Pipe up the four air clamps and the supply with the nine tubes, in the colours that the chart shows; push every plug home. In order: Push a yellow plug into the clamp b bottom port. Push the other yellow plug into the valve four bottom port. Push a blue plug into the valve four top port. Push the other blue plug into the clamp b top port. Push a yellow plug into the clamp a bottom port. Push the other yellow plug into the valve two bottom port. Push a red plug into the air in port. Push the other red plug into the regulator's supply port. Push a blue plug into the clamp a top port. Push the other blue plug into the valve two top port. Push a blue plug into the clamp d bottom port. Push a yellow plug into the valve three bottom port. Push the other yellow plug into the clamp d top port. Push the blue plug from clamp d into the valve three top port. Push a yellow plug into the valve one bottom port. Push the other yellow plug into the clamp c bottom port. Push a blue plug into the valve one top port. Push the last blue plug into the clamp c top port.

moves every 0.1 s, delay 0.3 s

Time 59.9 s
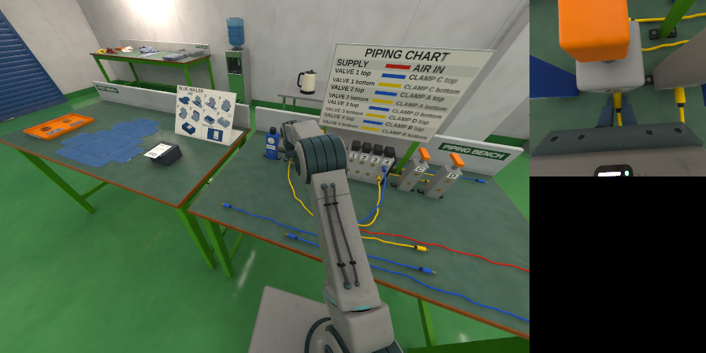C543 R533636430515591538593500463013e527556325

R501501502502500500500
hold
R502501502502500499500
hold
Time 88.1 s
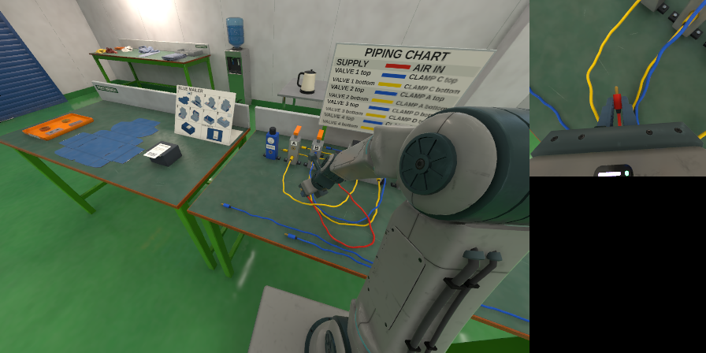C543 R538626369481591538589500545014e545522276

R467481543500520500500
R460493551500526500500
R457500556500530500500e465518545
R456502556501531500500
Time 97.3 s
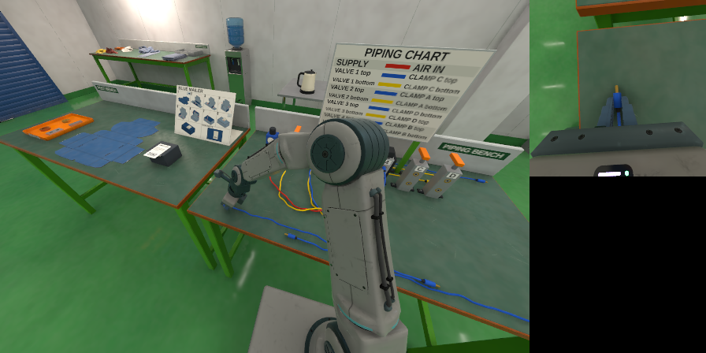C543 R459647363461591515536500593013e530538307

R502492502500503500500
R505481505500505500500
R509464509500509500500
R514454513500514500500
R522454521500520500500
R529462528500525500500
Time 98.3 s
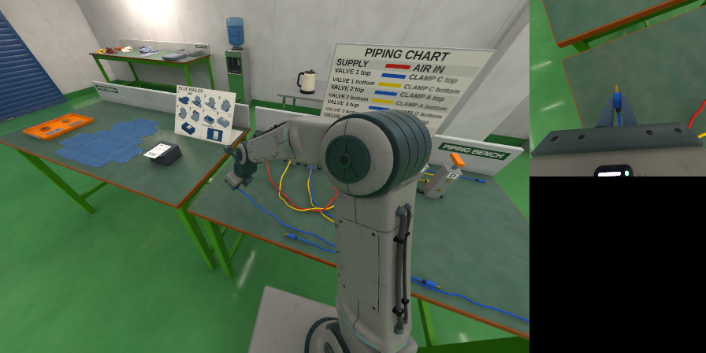C543 R472625376469591529569500572013e531529293

R546483543500535499500
R546484543501535499500
R547485542501535500500
R547488540500533500500
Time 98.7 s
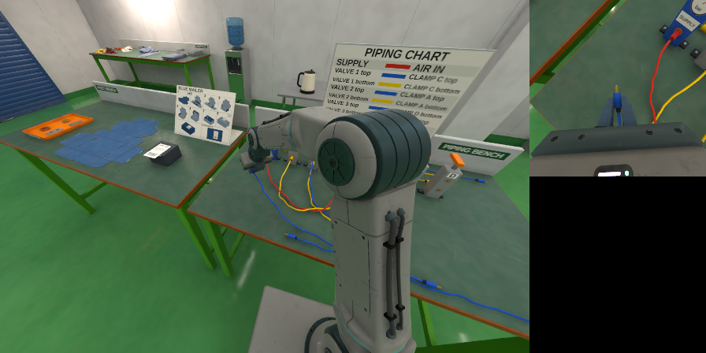C543 R490618392487591540595500532013e528530294

R550494537500530500500
R553501533500525499500
R551508528501520499500
R546513525501515500500
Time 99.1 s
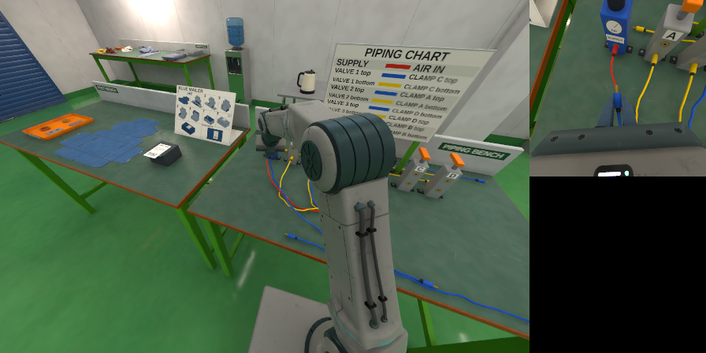C543 R509613408505591542599500486013e524535302

R533518523500510500500
R522519521500505500500
R511516516
R506511510
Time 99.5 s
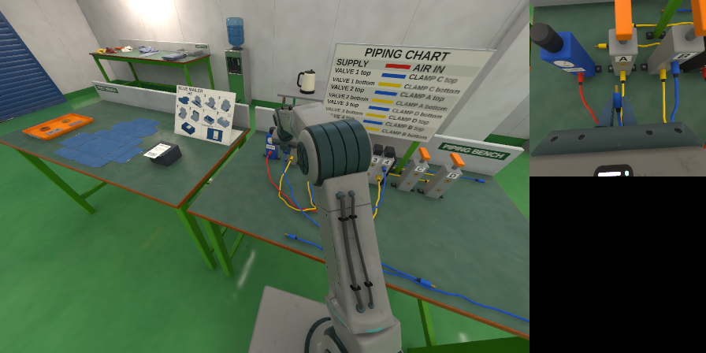C543 R527617419515591540593500464013e526542311

R502505505
hold
hold
hold
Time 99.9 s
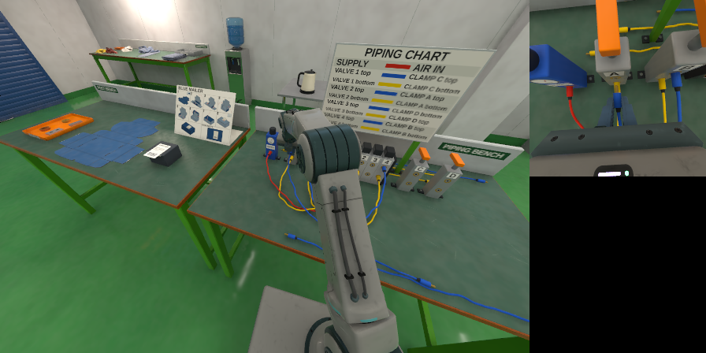C543 R530623423516591539593500463013e526546316

hold
hold
hold
R501499501
R502498504
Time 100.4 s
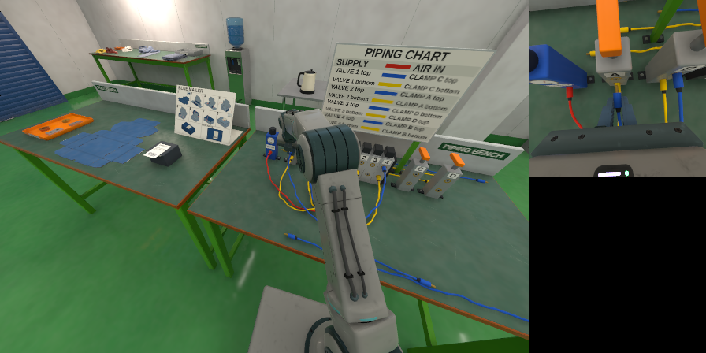C543 R530623424516591539593500463013e526546316

R502498505
R502500505
R502501505
R503502506
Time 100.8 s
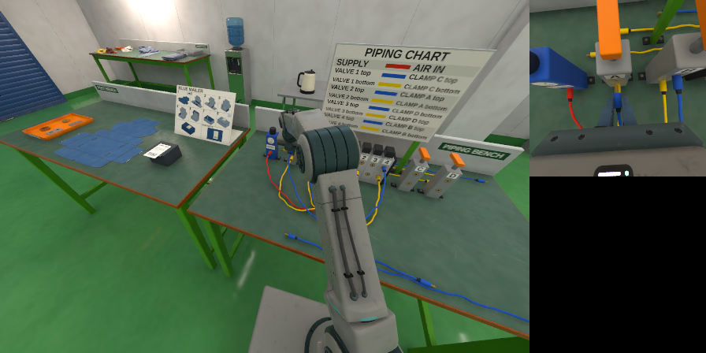C543 R531622425516591540593500463013e527547317

R503502506
R502501505
R502499506
R503500507
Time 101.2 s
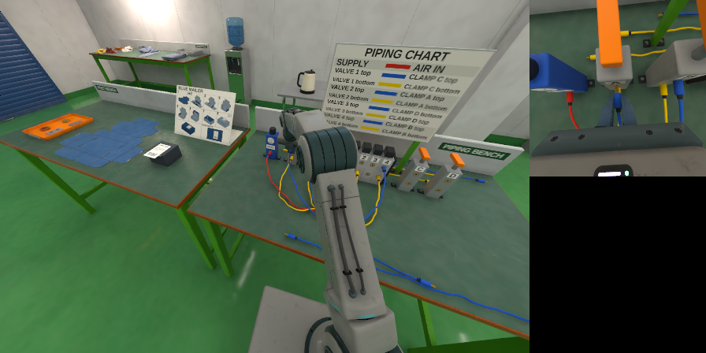C543 R532623427516591539593500463013e527549319

R503500508
R503500507
R504500509
R505500510
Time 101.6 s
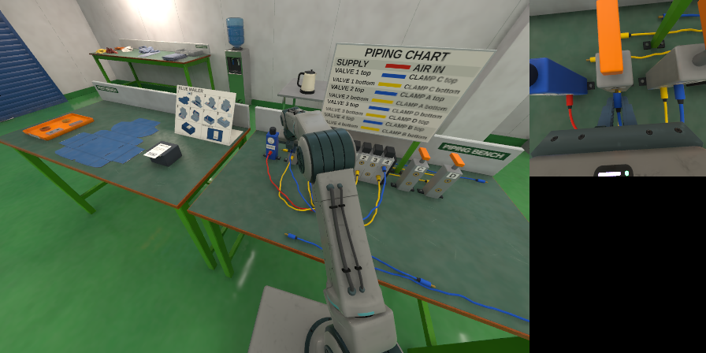C543 R532622429516591539593500463013e528551321

R505500512
R505499510
R505499513
R501501502501500500500
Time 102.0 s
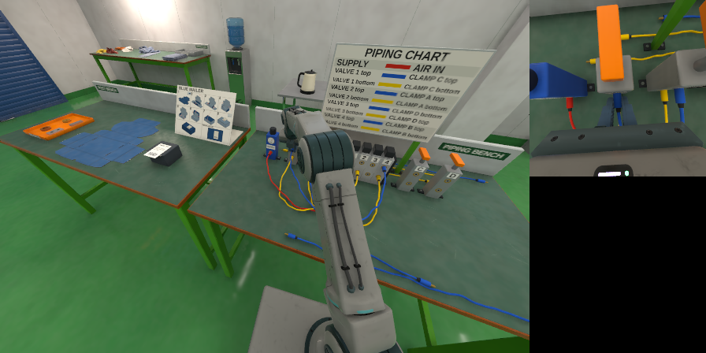C543 R533622430515591538593499463013e529552323

hold
hold
hold
hold
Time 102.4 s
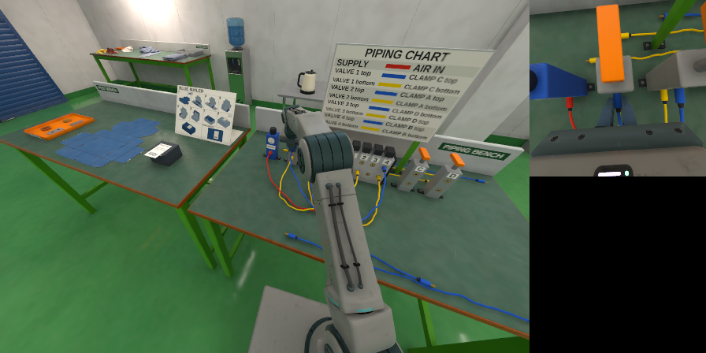C543 R533622430515592537593500463013e529552322

R501501503
R501500502502500499519
R501500501
R499499498
R497492494501500500500
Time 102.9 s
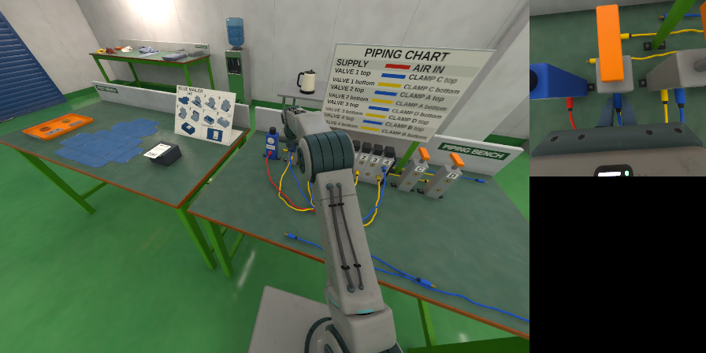C543 R533622430515591538593500463025e528552322

R496484489
R497474478501503500500
R499470466500506500500
R505471452499510500500
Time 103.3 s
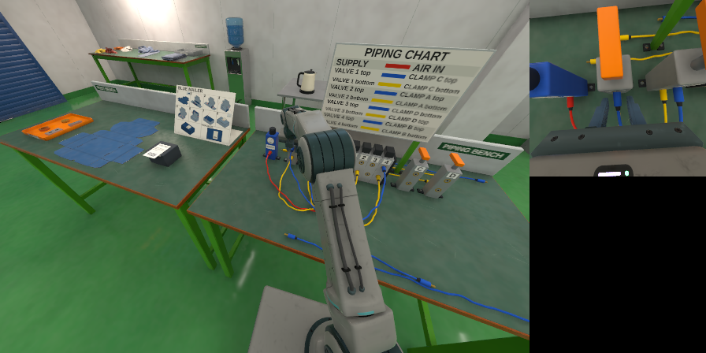C543 R532620428516591540593500463032e528549319

R514478443499515501500
R526490439498518501500
R535499440497520501500
R542507442496520502500
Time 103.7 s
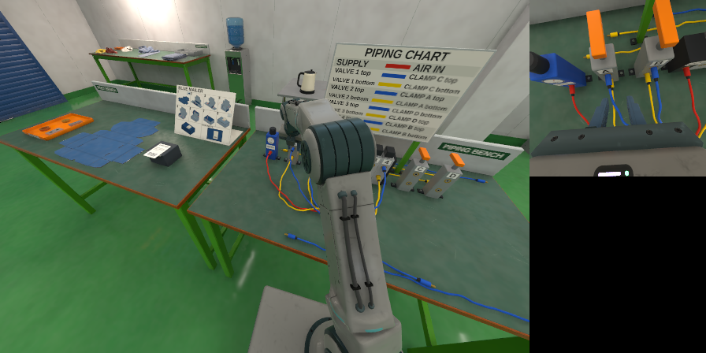C543 R534609411520591537588500452032e527536304

R544510443496521503500
R546511443495521503500
R546512443495521503500
R545512444496520503500
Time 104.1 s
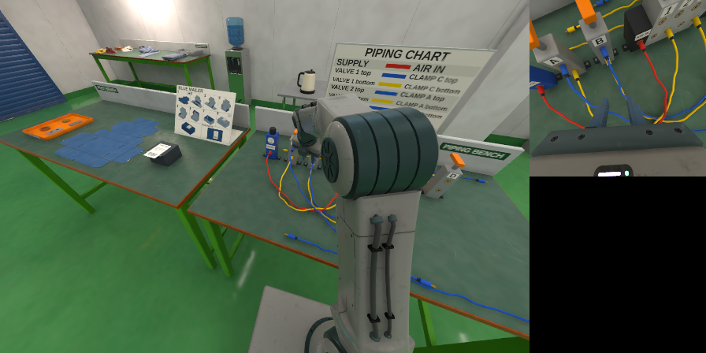C543 R549610388526592528571501430032e531527289

R545511443497520503500
R545511444497521503500
R545511444496521504500
R545511444497520504500
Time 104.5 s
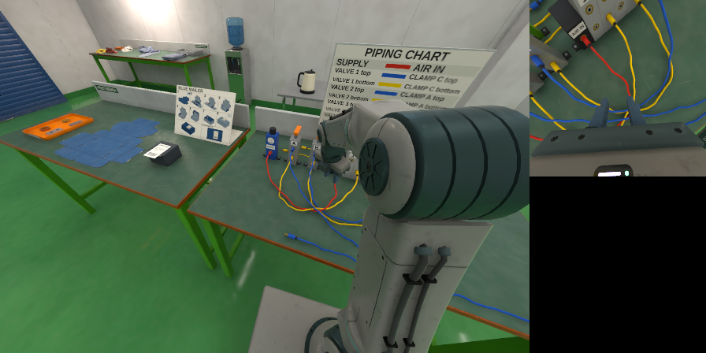C543 R567615365528595516549500413032e537522278

R545511444497520504500
R545511444498520504500
R545511445498521504500
R545511444499521504500
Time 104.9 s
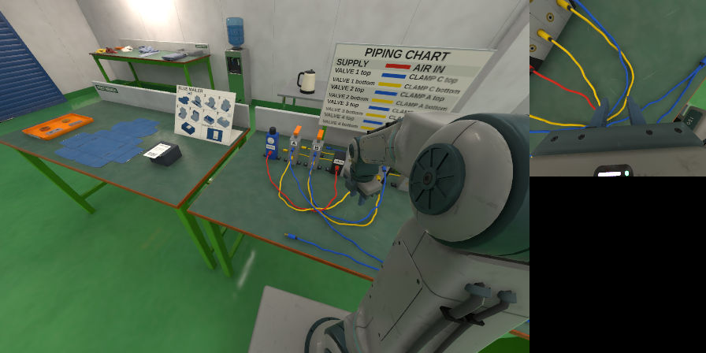C543 R584620343525597505523499403032e543520268

R544511444499520504500
R542512445499520502500
R539513446499520499500
R531516447498519491500
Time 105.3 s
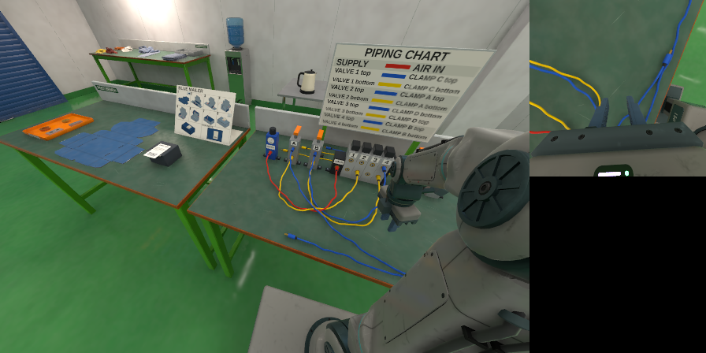C543 R602624320519598497495498400032e548519262

R523517450497518483500
R513514462496514482500
R507510476497509485500
R503505489498504491500
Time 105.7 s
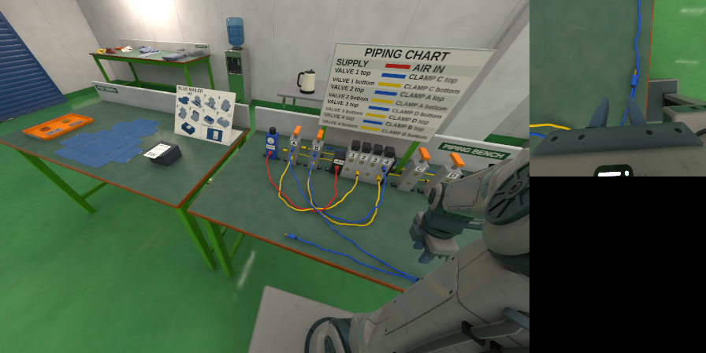C543 R615631299527596489468498405032e549519259

hold
hold
hold
R502509500500503500497
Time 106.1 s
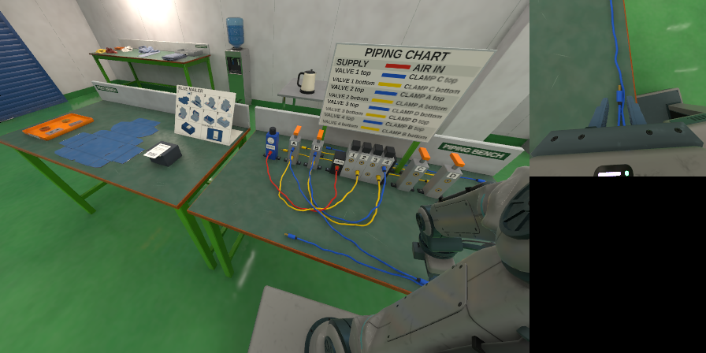C543 R617633292539591483460500408032e550519257

R503519499500505500494
R504526499499506500500
R503525498500505500500
R503518498
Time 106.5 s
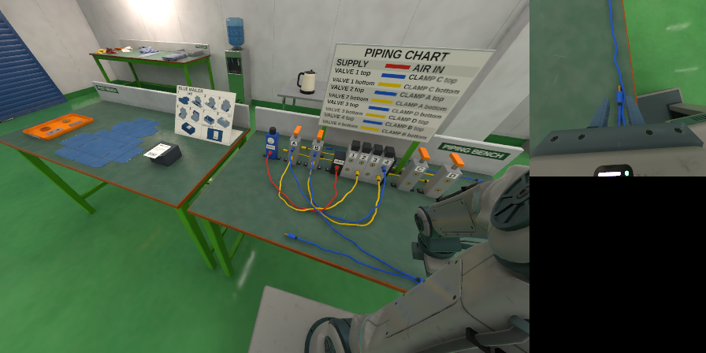C543 R618637292538591482457500410026e550519263

R502511500e499505520
R504505506500500500500e499504516
R506503511
R506504510
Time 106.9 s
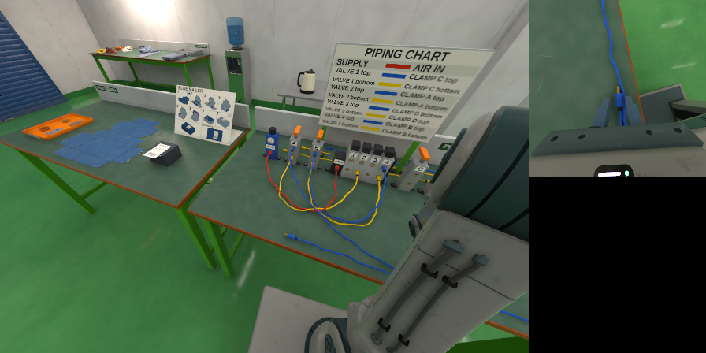C543 R619644291537591480453500412026e550522276

R502507504
R500507501
R500505500
R500503500
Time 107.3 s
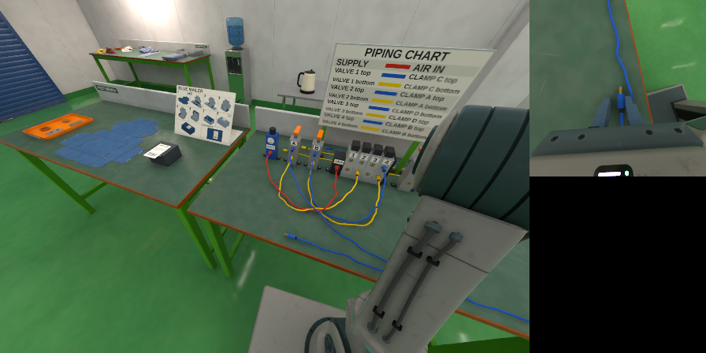C543 R620646295537591480453500412026e551524281

hold
R500501500500500500474
hold
hold
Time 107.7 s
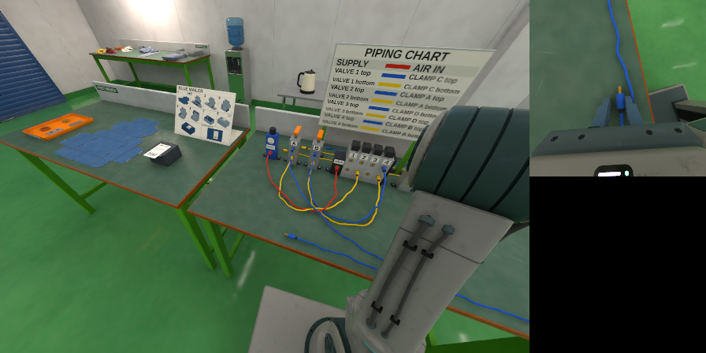C543 R620647295538590480453500412026e551524283

hold
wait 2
R500492503499497499500
R499481509498494498500
R499466519497489496500
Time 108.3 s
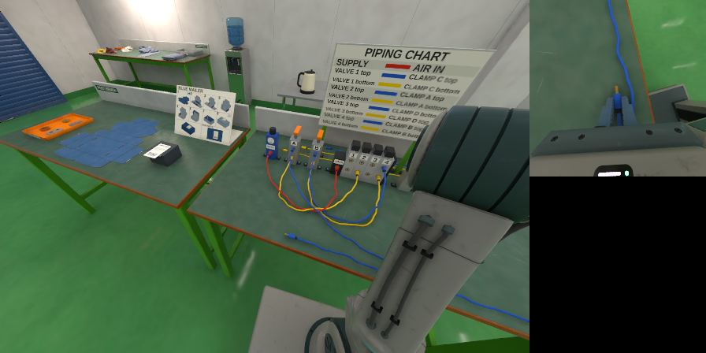C543 R620647295538590480453500412014e551524283

R500457529497485496500
R503457542499483497500
R505463553500482500500
R506470562501481503500
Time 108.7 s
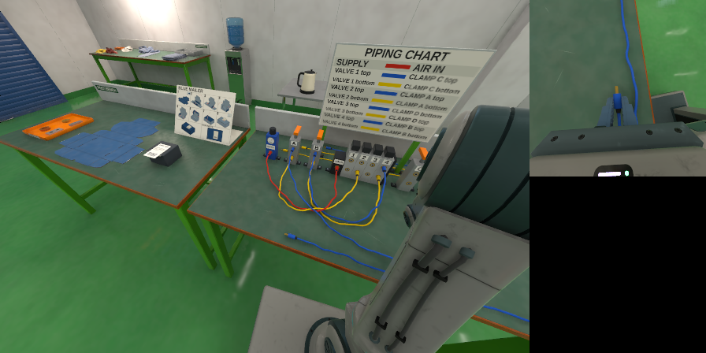C543 R620636301544588483465499406014e548521272

R506472562501479504500
R501472549501478505500
R493474535500476505500
R485486526499474504500
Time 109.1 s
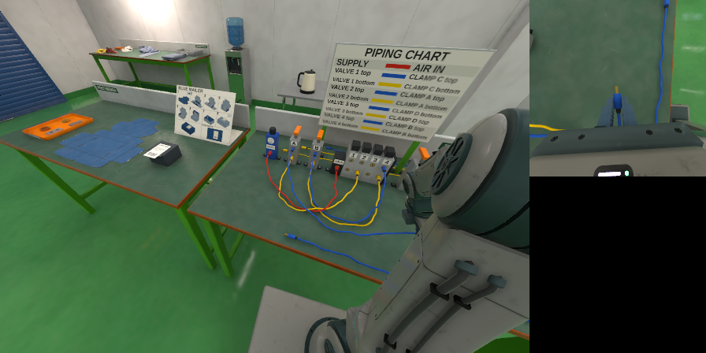C543 R622622324545589495491499400014e548521272

R482502526499473502500
R482521538500474501500
R485532549501475500500
R487539557502476499500
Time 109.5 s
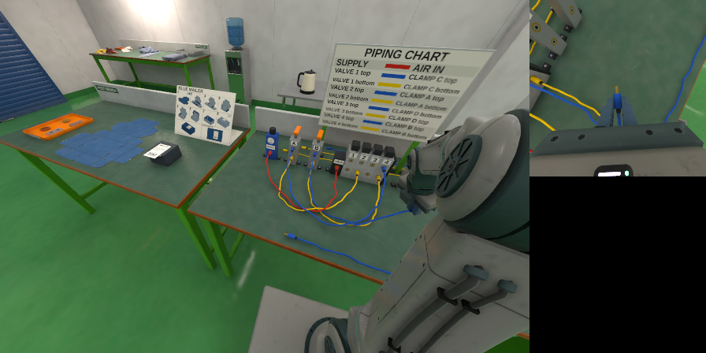C543 R618616337539592509526498403014e548521271

R487537558503476499500
R486524556503475499500
R485508553502474500500
R483485549501473500500
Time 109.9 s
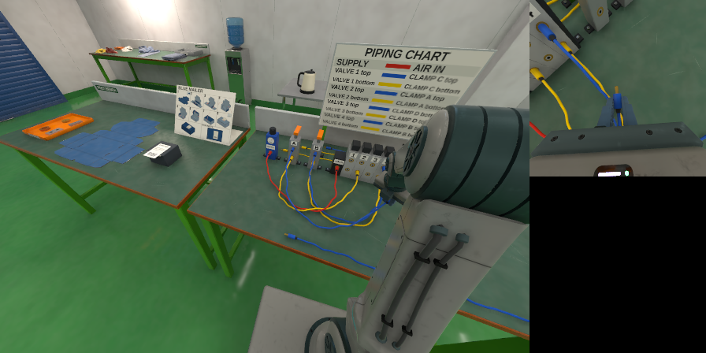C543 R612630358535591523556499417014e550526286

R483468545501473500500
R484461542501475500500
R488469538500478500500
R495487533500485500500
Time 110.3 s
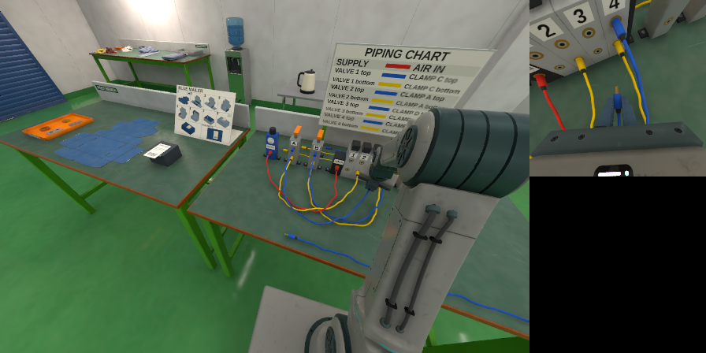C543 R606627378524591535582500443014e556528291

R501503526500492501500
R504511518
R505510512
R503505506
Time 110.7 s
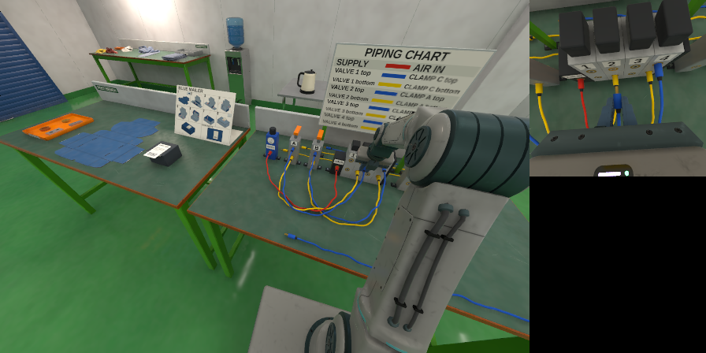C543 R603620391516591539593500463014e560531295

hold
hold
hold
hold
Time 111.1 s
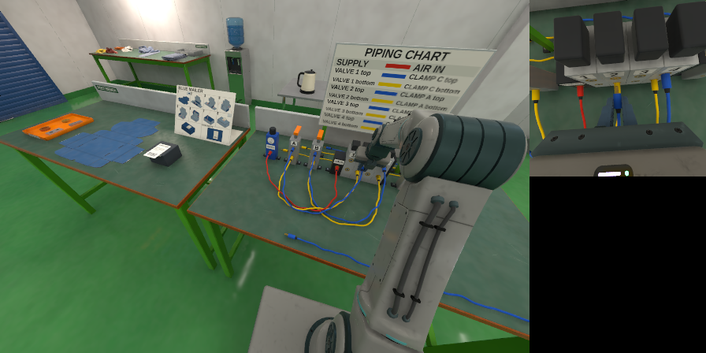C543 R604623394515591539593500463014e562533298

hold
R500499502
R501499504
R502499506
R502499506
R502501506
R502502505
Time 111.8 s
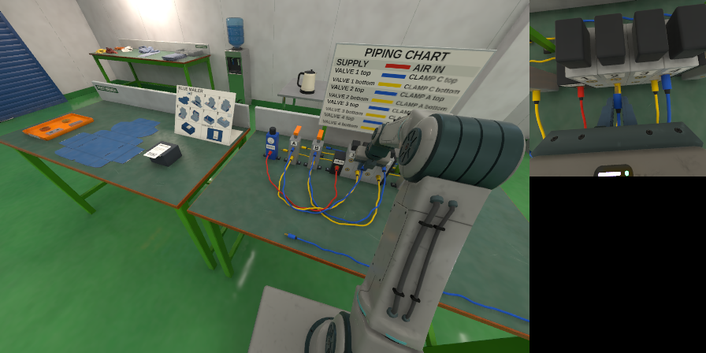C543 R604622395515591539593500463014e562534299

R502502505
R502500505
R502500506
R502500507
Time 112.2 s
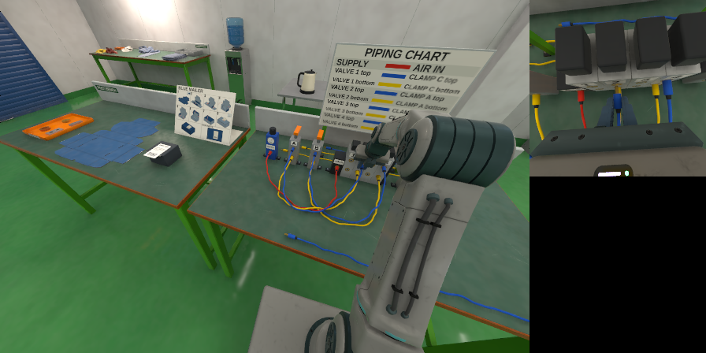C543 R605623397515591539593500463014e563535301

R503500507
R503500508
R503500508
R504500510
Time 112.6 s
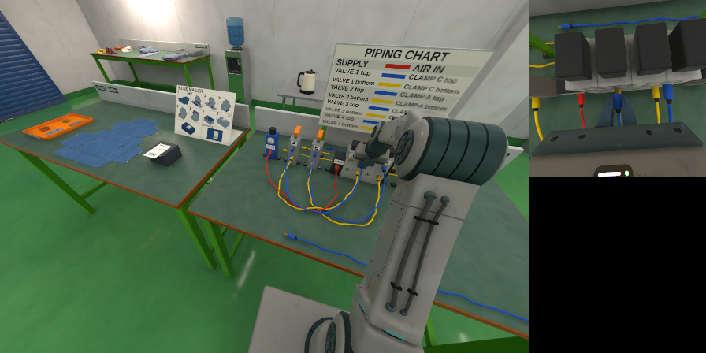C543 R606623400515591539593500463014e564537303

R504500511
R504500511
R504500512502500499500
R505500514
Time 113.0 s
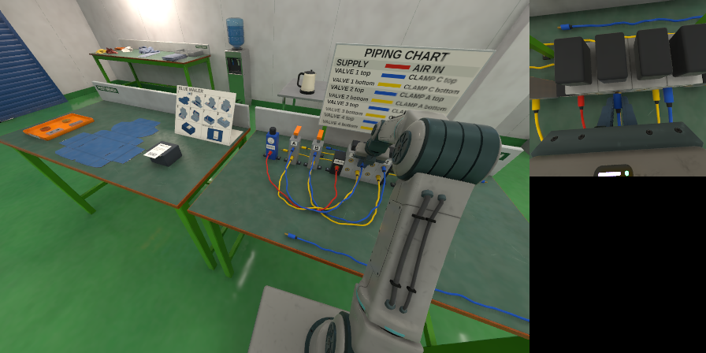C543 R607623401515591538593500463014e565538305

R501501502501500499500
hold
hold
R501501503501500500500
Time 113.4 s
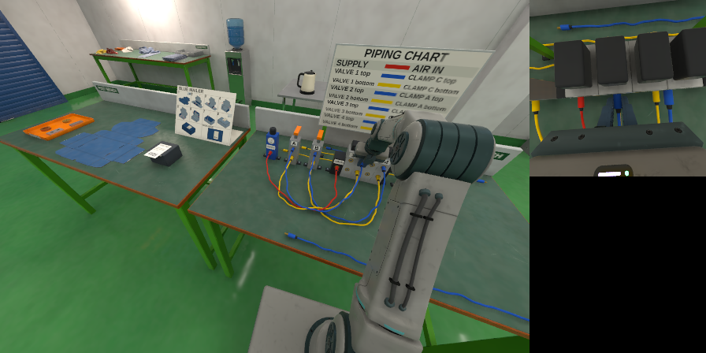C543 R607623402515592537593500463014e565538306

hold
hold
R500500501502500500518
R499499499
R498493495
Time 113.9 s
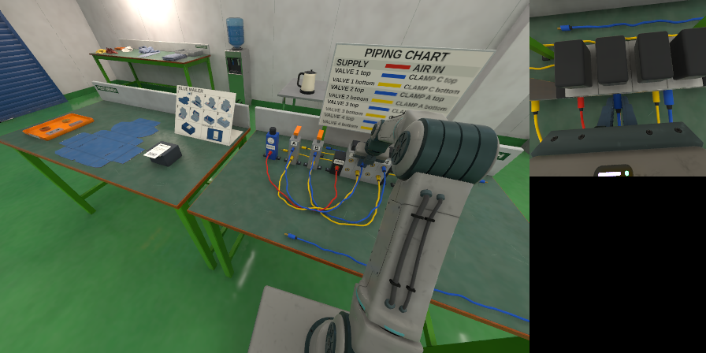C543 R607623401515591538593500463014e564538304

R497484489
R499475479500502499500
R503471466500504499500
R511473453500507500500
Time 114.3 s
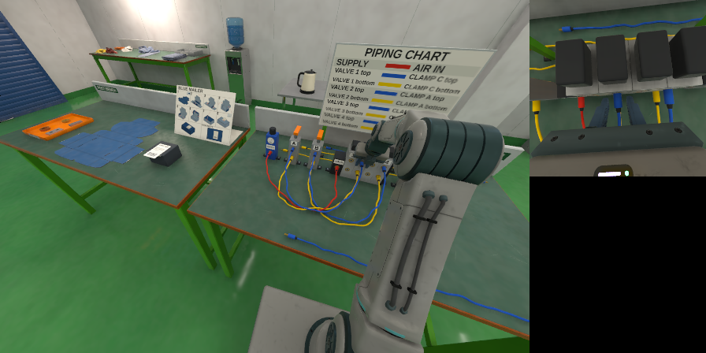C543 R606621400515591539593500463032e563535301

R521479443500511500500
R530488438499515500500
R534494437499518500500
R538500438499520500500
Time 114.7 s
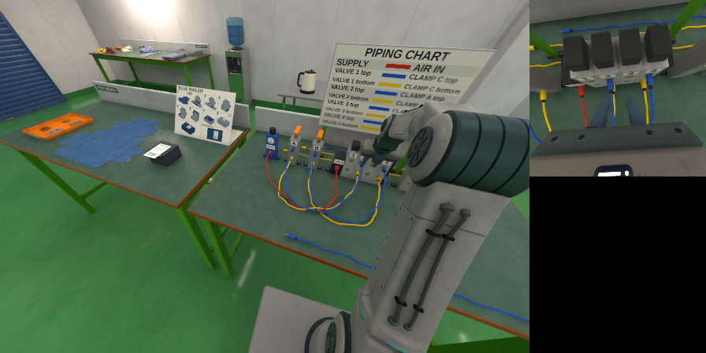C543 R609611385519590539590500457032e559527287

R541504439500521500500
R542505439500521500500
R542505439499521500500
R541504439499522500500
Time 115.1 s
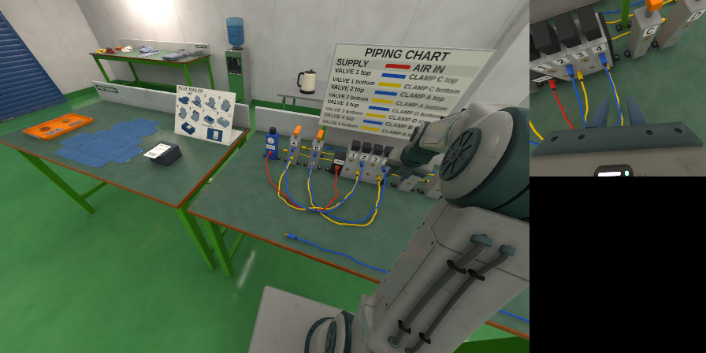C543 R622609360528590533577500436032e557523275

R541505440500522500500
R542505439500522500500
R542505439500522500500
R542505439499521500500
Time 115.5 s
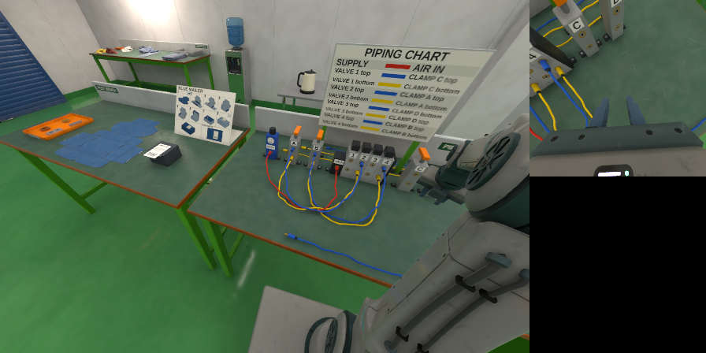C543 R639611336536591523554500416032e558521270

R541505439499521500500
R542504439499522500500
R541504440500522500500
R541506440500522500500
